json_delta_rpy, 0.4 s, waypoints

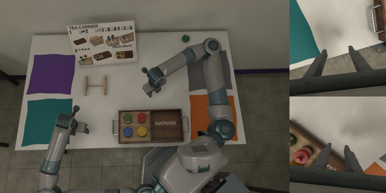R 481 -156 146, 0 1 -100, -11 -99 -1, 41. L 569 315 158, 0 0 -100, -74 -67 0, 67. Base. Camera 170 171 1417, 24 -20 -95, -64 -77 0

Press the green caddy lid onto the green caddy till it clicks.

{"right": {"position": {"x": 65.2, "y": -156.0, "z": -12.1}, "rotation": {"roll": -0.5, "pitch": 0.1, "yaw": -11.9}}, "left": {"position": {"x": 0.0, "y": -0.3, "z": -0.1}, "rotation": {"roll": 0.1, "pitch": 0.0, "yaw": 0.0}}}
